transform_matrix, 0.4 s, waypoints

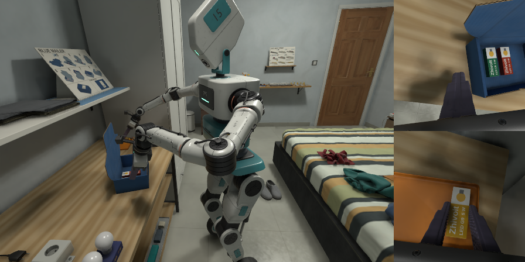R 610 -618 34, 60 -12 -79, -19 -98 0, 35. L 530 114 138, 32 -35 -88, -6 -94 34, 0. Base. Camera 461 860 616, -27 -89 -37, -95 31 -3
right matrix: 0.774 -0.195 0.603 0.610 -0.156 -0.981 -0.117 -0.618 0.614 -0.003 -0.789 0.034; gripper: 0.035
left matrix: 0.946 -0.061 0.319 0.530 0.056 -0.937 -0.345 0.114 0.320 0.344 -0.882 0.138; gripper: 0.000
base: 0.000 0.000 0.000

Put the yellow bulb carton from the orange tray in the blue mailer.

right matrix: 0.773 -0.192 0.605 0.584 -0.152 -0.981 -0.116 -0.587 0.616 -0.002 -0.788 0.095; gripper: 0.033
left matrix: 0.945 -0.061 0.320 0.530 0.056 -0.937 -0.346 0.114 0.321 0.345 -0.882 0.138
